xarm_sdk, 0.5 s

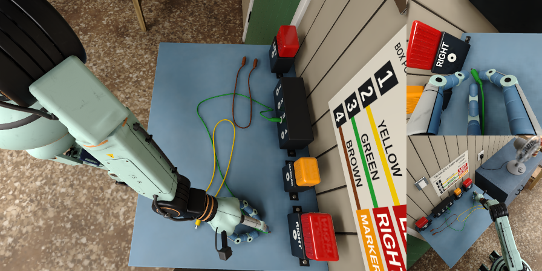R 634 -355 18, 84 -22 -50, -49 11 -87, 22, tips 0 -20 147, 16 8 146, -17 8 146. Base. Camera 492 -363 628, -1 39 -92, 100 4 0
arm.set_servo_cartesian([633.6, -355.0, 18.4, -120.1, -0.7, -104.2])
arm.set_gripper_position(130)
arm.move_thumb(0.0, -19.6, 147.0)
arm.move_index(16.4, 8.4, 146.3)
arm.move_middle(-16.8, 7.6, 146.2)
base.move(0.0, 0.0, 0.0)

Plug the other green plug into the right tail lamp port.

arm.set_servo_cartesian([630.8, -355.0, 15.4, -120.2, -0.7, -104.1])
arm.set_gripper_position(40)
arm.move_thumb(0.0, -11.0, 143.4)
arm.move_index(8.0, 4.2, 142.7)
arm.move_middle(-8.7, 4.5, 142.6)
base.move(0.0, 0.1, 0.0)
